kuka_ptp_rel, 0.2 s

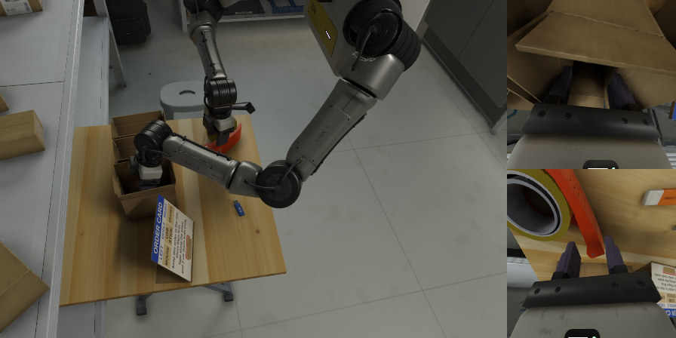R joints 61 10 -103 100 55 -77 75, 372 50 198, 7 3 -100, -37 93 1, 42. L joints 38 25 -45 82 31 -83 42, 601 205 217, 29 3 -96, -11 99 0, 59. Torso joints 235. Base. Camera 485 826 1079, -18 -57 -80, -98 21 7

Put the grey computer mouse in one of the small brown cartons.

R: PTP_REL {A1 0.04, A2 -0.06, A3 0.04, A4 -0.15, A5 0.05, A6 0.04, A7 -0.10}
L: PTP_REL {A1 1.10, A2 0.60, A3 0.69, A4 2.41, A5 0.91, A6 -2.96, A7 0.30}
L: GRIP(59.2)
